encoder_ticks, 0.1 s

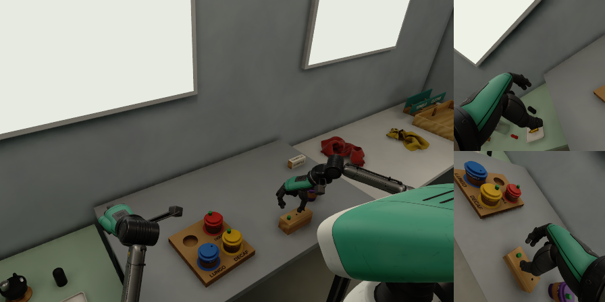R joints 40 71 -35 113 75 -62 4, 485 -274 112, -1 0 -100, 87 49 -1, 42, tips 15 18 124, 23 75 125, 6 75 125, -10 41 66, -22 39 60. L joints 41 41 -19 113 26 -80 32, 588 262 212, 34 3 -94, -94 -7 -34, 80, tips 15 1 124, 24 -94 125, 7 -94 125, -10 -40 66, -22 -39 59. Torso joints 297. Base. Camera -44 382 852, 69 -49 -54, -56 -82 3
2508,2861,1655,3338,2901,1341,2099,42,15,18,124,23,75,125,6,75,125,-10,41,66,-22,39,60,2518,2519,1830,3331,2340,1142,2416,80,15,1,124,24,-94,125,7,-94,125,-10,-40,66,-22,-39,59,297,0,0,2048

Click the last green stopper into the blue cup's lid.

2490,2853,1644,3327,2884,1365,2092,34,15,25,124,23,70,125,6,70,125,-10,41,65,-21,39,60,2518,2518,1829,3330,2340,1142,2415,80,15,1,124,24,-94,125,7,-94,125,-10,-40,65,-21,-38,59,297,0,0,2048
